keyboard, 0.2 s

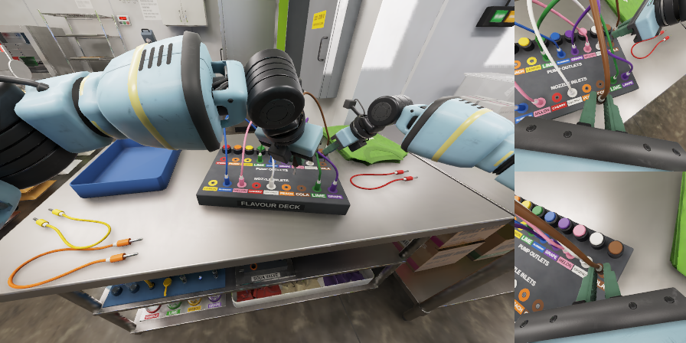R 248 300 518, -34 80 49, 82 -1 57, 13. L 90 217 338, 34 80 49, 82 1 -58, 14. Base. Head 0 37. Camera 1284, 0 60 80, 100 0 0

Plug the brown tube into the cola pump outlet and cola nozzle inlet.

R> f5 w2 x13 L> x14
